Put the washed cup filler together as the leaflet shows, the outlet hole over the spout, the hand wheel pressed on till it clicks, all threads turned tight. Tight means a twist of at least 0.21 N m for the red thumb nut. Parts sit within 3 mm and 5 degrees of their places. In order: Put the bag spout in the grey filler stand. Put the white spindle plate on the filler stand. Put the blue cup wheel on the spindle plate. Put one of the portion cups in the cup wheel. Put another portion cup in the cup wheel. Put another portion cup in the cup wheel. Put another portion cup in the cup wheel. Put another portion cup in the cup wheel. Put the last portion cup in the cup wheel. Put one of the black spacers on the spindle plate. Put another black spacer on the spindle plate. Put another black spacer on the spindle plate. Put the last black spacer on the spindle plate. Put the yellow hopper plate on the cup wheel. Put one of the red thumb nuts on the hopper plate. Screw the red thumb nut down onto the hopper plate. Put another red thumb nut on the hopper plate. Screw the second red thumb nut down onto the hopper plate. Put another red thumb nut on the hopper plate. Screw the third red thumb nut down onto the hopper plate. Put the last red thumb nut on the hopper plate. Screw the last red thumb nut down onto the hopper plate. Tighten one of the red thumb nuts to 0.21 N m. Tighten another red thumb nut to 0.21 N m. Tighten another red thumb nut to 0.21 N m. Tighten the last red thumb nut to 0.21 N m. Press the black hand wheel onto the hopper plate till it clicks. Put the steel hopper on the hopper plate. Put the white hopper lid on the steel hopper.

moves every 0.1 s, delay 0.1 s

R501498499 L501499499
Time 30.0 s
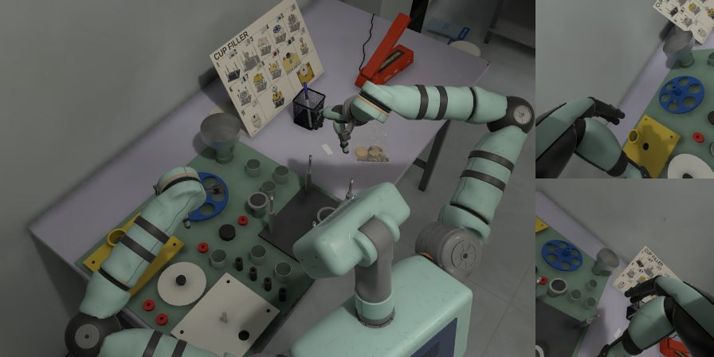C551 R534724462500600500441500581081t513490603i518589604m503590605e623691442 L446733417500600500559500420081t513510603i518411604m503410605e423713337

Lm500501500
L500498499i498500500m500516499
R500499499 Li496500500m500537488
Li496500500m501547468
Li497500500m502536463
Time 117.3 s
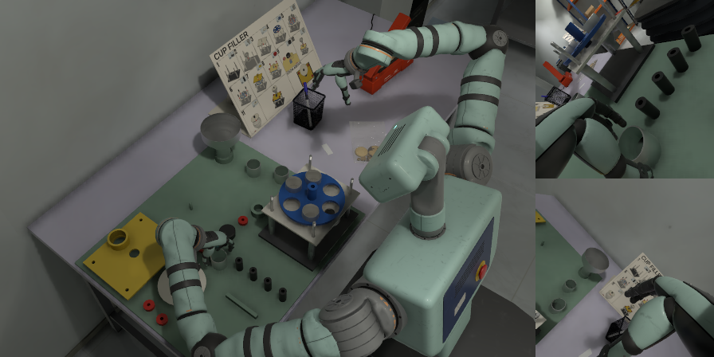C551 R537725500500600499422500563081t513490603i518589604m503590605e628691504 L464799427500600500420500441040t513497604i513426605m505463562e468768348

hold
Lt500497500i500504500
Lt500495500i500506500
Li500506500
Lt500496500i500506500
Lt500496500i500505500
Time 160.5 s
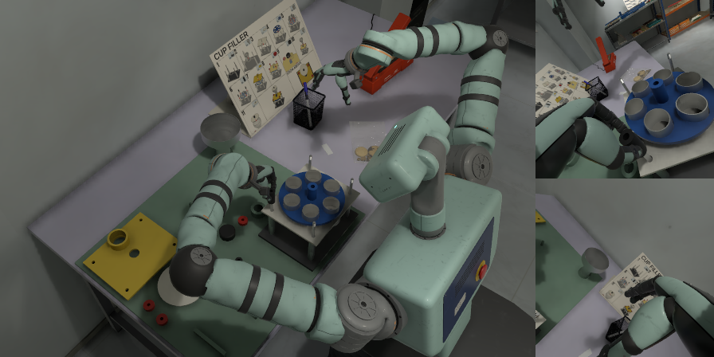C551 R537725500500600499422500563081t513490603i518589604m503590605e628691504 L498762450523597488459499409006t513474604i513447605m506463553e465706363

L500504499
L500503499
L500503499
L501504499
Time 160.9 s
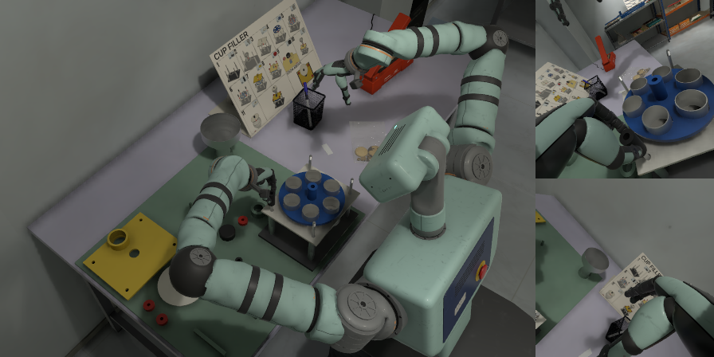C551 R538724500500600499422500563081t513490603i518589604m503590605e628691504 L498765450523597488459499409006t513474604i513447605m506463553e465707364

L501504499
L500504499
L500504499
L501504499
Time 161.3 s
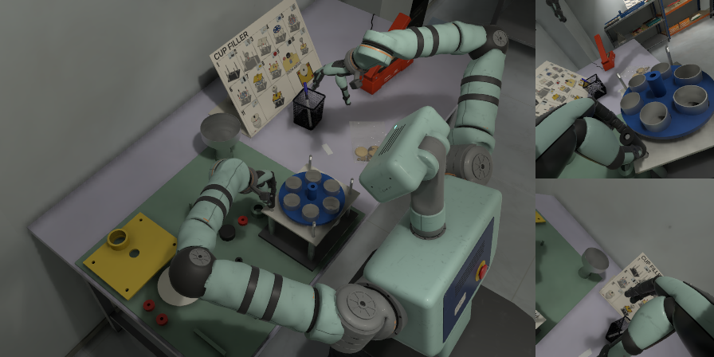C551 R537725500500600499422500563081t513490603i518589604m503590605e628691504 L498767449523597488460499409006t513474604i513447605m506463553e464708364

L501504499
L500504499
L500504499
L501504499
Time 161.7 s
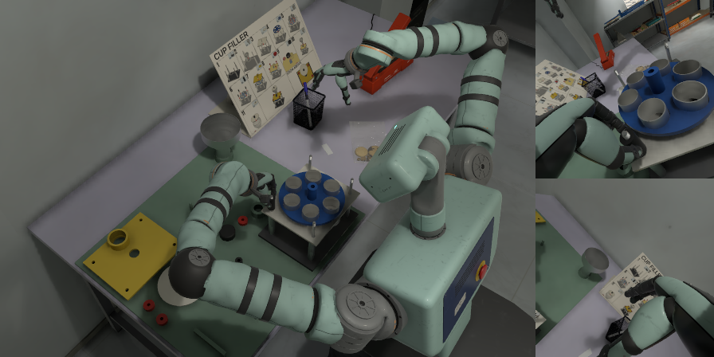C551 R537725500500600499422500563081t513490603i518589604m503590605e628691504 L498769449523597488459499409006t513474604i513447605m506463553e464709364

L501504499
L500503499
L500503499
L501501499500500500500
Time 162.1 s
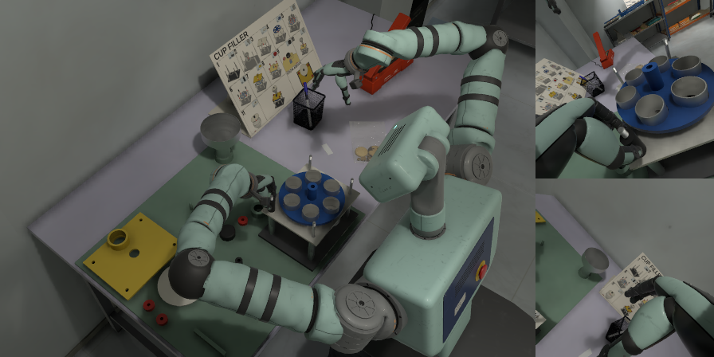C551 R537725500500600499422500563081t513490603i518589604m503590605e628691504 L498772449524596488460499409006t513474604i513447605m506463553e464711365

hold
L500499499
hold
Lt500493498i501506498m500499500
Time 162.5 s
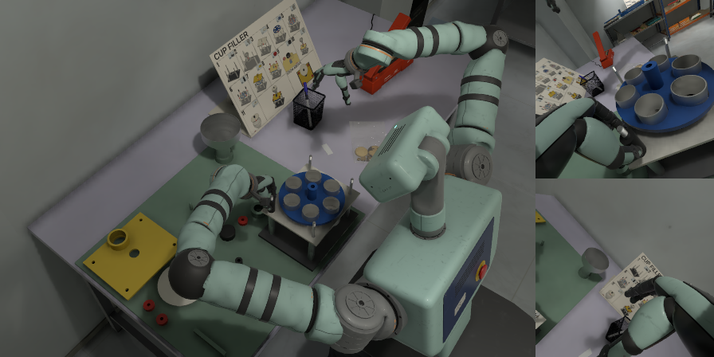C551 R537725500500600499422500563081t513490603i518589604m503590605e628691504 L498772449524596488460499409006t513474604i513447605m506463553e464711365

Lt500498499i500502499m500499500
Lt500501500i500499500m500501500
Lt500501500i500499500m500501500
Lt500502500i500498500
Lt500502500i500497500
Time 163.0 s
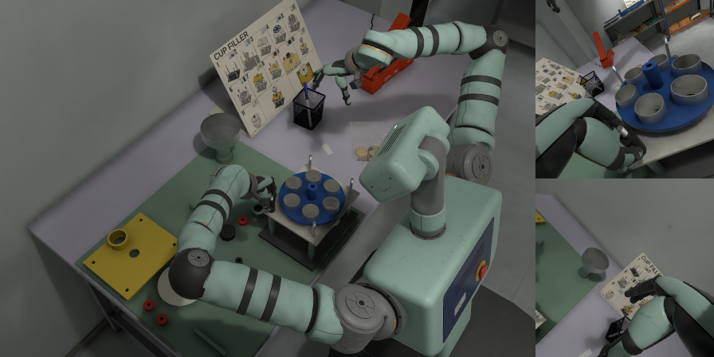C551 R537725500500600499422500563081t513490603i518589604m503590605e628691504 L498772450524596488460499409008t513475605i513446605m506463553e464711365

Lt500506500i500494500m500500501
Lt500508500i500493500m500500505
Lm500501506
Lm500501506
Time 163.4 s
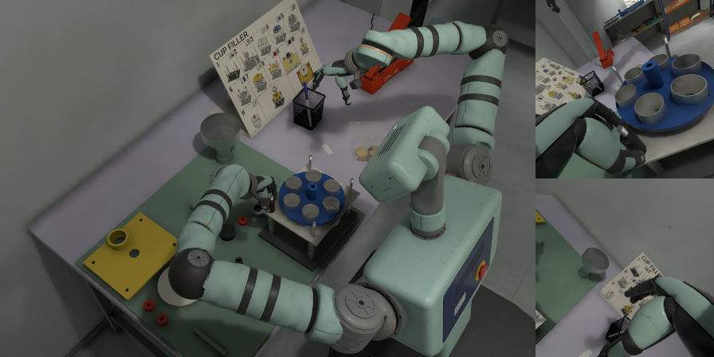C551 R537725500500600499422500563081t513490603i518589604m503590605e628691504 L498772450524596488460499409018t513482605i513439605m506464556e464711365

Lm500500505
hold
hold
hold
L501496499
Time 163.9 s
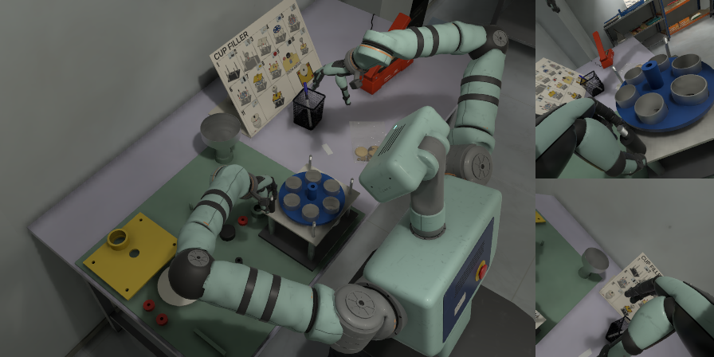C551 R537725500500600499422500563081t513490603i518589604m503590605e628691504 L498772450524596488460499409021t513484604i513438605m506464562e464711365

L501488498e502493500
L501480497
L501473492500502500500
L500470485500504499500
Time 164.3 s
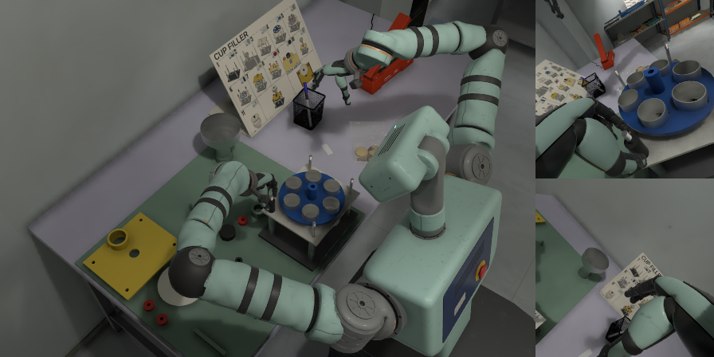C551 R537724500500600499422500563081t513490603i518589604m503590605e628691503 L498768449523596488460499409021t513484604i513438605m506464562e464708364

L499478476500506499500
L498490468500509500500
L498504460500512500500
L498516455500515500500e496513471
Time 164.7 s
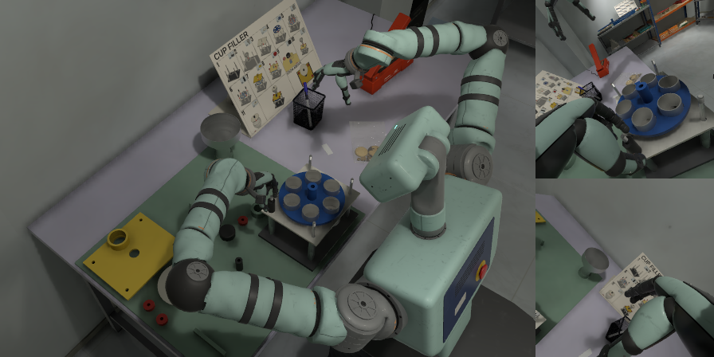C551 R538725500500600499422500563081t513490603i518589604m503590605e628691504 L498759440522597487451499413021t513484604i513437605m506464562e464706355

L498526455500516499500e497515474
L499532459499516499500
L499538463499516500500
L499541467500515500500
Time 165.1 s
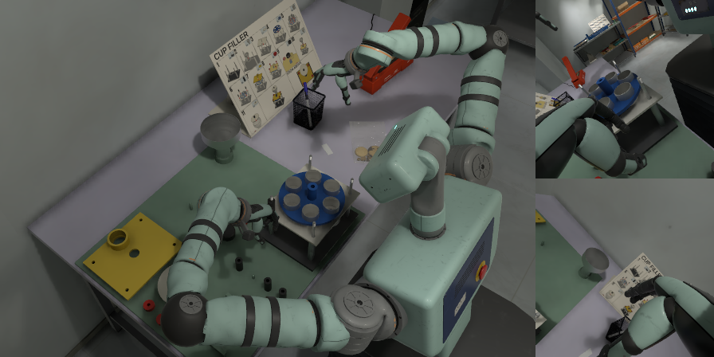C551 R537725500500600499422500563081t513490603i518589604m503590605e628691504 L496769421519597483433500426021t513484604i513437605m506464562e463712342

L500540474500512500500
L500536481499509500500
L501528489e498511504
L501519495e498507504
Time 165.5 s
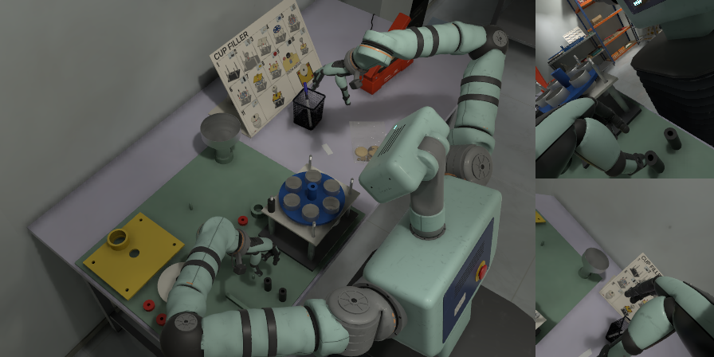C551 R537724500500600499422500563081t513490603i518589604m503590605e628691504 L496787409516597479420500439021t513484604i513437605m506464562e461722338

L501508498
hold
L500498500
hold
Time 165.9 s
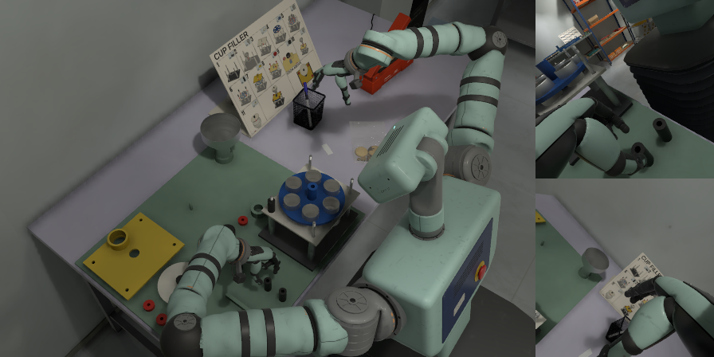C551 R537724500500600499422500563081t513490603i518589604m503590605e628692504 L496793408516596479420500440021t513484604i513437605m506464562e461723339

hold
hold
hold
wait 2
L501503500501501500500
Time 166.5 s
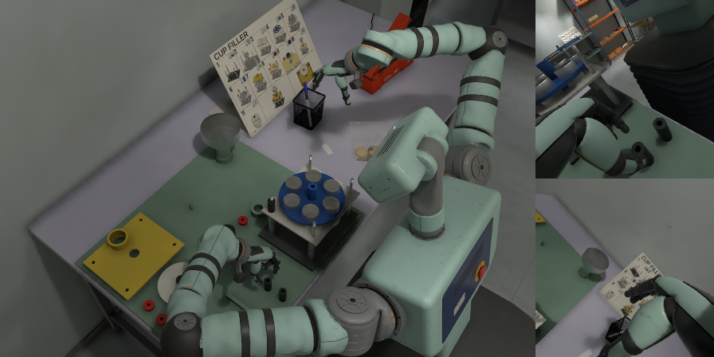C551 R537725500500600499422500563081t513490603i518589604m503590605e628692504 L496793408516596479420500440021t513484604i513437605m506464562e461723339

L501507500
L501509499
L501509499
L501509499
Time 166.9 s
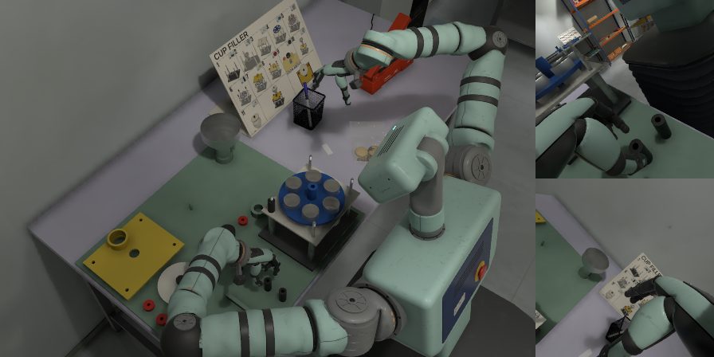C551 R537724500500600499422500563081t513490603i518589604m503590605e628692504 L496796408516597479419500441021t513484604i513437605m506464562e461725339

L501508499
L501507499
L501506500
hold
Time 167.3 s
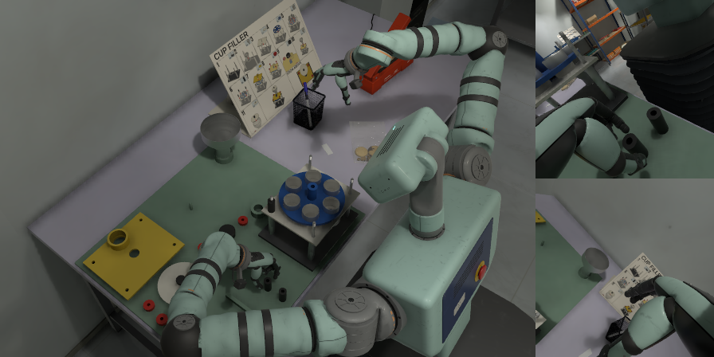C551 R537724500500600499422500563081t513490603i518589604m503590605e628692504 L496800408516597479419500441021t513484604i513437605m506464562e460728340

hold
hold
Lt500495500i500504500
hold
L500499499t500495500
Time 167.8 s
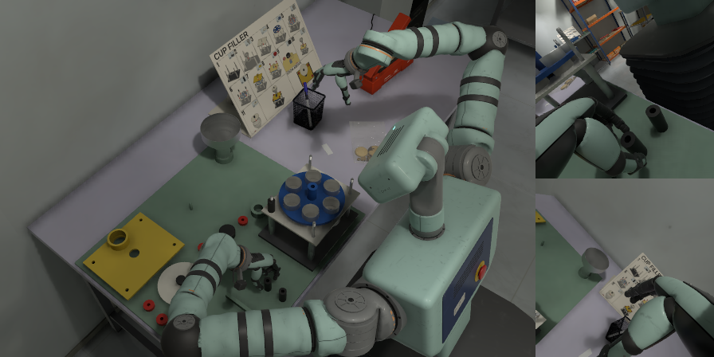C551 R537724500500600499422500563081t513490603i518589604m503590605e628692504 L496801408516597479419500441018t513482605i513439605m506464562e460728341

Lt500495500i500504500
hold
Lt500496500i500504500
Lt500496500i500504500
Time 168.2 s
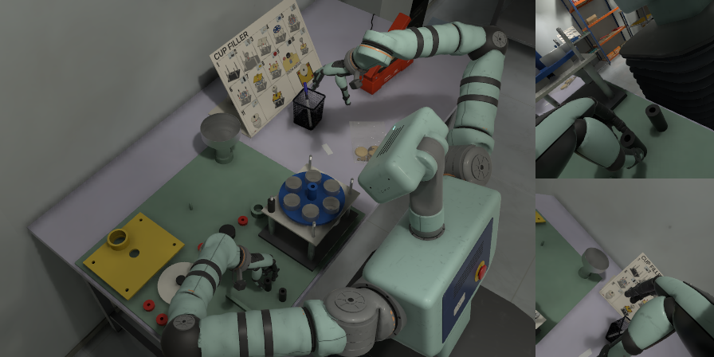C551 R537725500500600499422500563081t513490603i518589604m503590605e628692504 L496801408516597479419500441011t513477605i513443605m506464562e460728340

Lt500496500i500504500
Lt499496500i500504500
Lt499497499i500502499
Lt500493498i501506498m500500498
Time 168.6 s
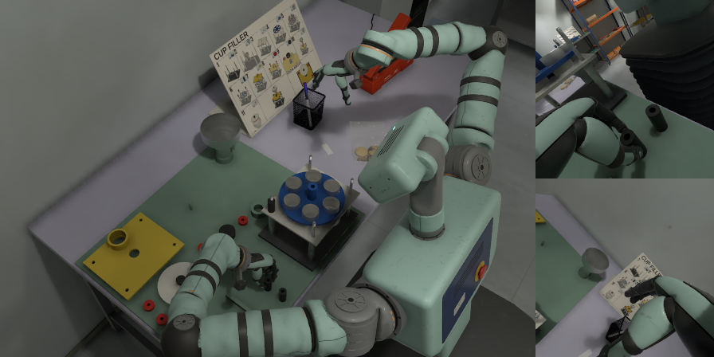C551 R537724500500600499422500563081t513490603i518589604m503590605e628692504 L496801408516597479419500441007t513474605i513446606m506464562e460728340

Lt501491497i501508497m500500497
L501495499
L501490499t501491497i501509498m500500497
L501482500m500500497
